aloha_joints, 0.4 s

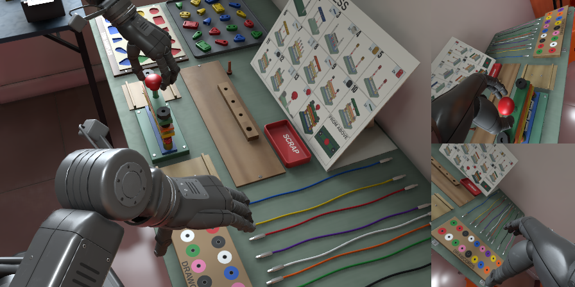R joints 127 73 -94 128 -96 74 -137, 438 -256 246, 0 0 -100, 97 25 0, 96, tips 15 -12 123, 21 106 124, 4 106 125, -13 107 122, -28 104 102. L joints 135 62 -122 127 86 -46 28, 447 175 173, 1 -1 -100, -77 64 -1, 43, tips 14 -17 124, 24 -75 125, 6 -76 125, -10 -40 62, -21 -40 55. Torso joints 175. Camera 377 -574 784, 18 64 -74, 96 -28 -1
[2.359, 1.075, -2.131, 2.216, 1.496, -0.794, 0.489, 0.45, 0.014, -0.017, 0.124, 0.024, -0.075, 0.125, 0.006, -0.076, 0.125, -0.010, -0.040, 0.062, -0.021, -0.040, 0.055, 2.210, 1.279, -1.647, 2.238, -1.671, 1.296, -2.387, 1.00, 0.015, -0.012, 0.123, 0.021, 0.106, 0.124, 0.004, 0.106, 0.125, -0.013, 0.107, 0.122, -0.028, 0.104, 0.102, 0.175]

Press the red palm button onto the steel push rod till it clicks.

[2.393, 1.070, -2.098, 2.202, 1.566, -0.842, 0.460, 0.45, 0.015, -0.017, 0.124, 0.024, -0.076, 0.125, 0.006, -0.076, 0.125, -0.010, -0.040, 0.065, -0.021, -0.039, 0.060, 2.210, 1.279, -1.647, 2.238, -1.671, 1.296, -2.387, 1.00, 0.015, -0.012, 0.123, 0.021, 0.106, 0.124, 0.004, 0.106, 0.125, -0.013, 0.107, 0.122, -0.028, 0.104, 0.102, 0.175]
